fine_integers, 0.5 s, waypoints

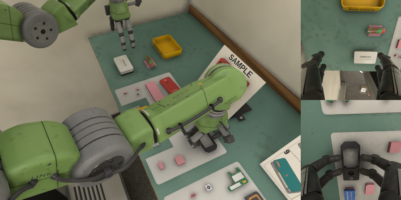R 508 -126 11, 0 0 -100, -100 0 0, 41, tips 18 -28 131, 18 28 131, -18 28 131, -18 -28 131. L 418 364 105, 0 0 -100, 0 -100 0, 126, tips 18 74 147, 18 -74 147, -18 -74 147, -18 74 147. Base. Camera 234 -349 605, 24 57 -79, 91 -41 -1
50818,-12617,1062,22182,-22192,10,4069,1843,-2839,13074,1842,2830,13086,-1842,2810,13089,-1842,-2812,13082,41817,36448,10548,31412,-5,-20,12610,1842,7399,14658,1842,-7408,14653,-1842,-7408,14653,-1842,7407,14654,0,0,0

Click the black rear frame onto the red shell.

50823,-12621,1059,22069,-22137,148,2120,1843,-2327,13073,1842,2325,12903,-1842,2220,12905,-1842,-2110,12952,41827,36477,10534,31400,-15,-21,12610,1842,7402,14656,1842,-7409,14653,-1842,-7409,14653,-1842,7410,14652,50,62,3
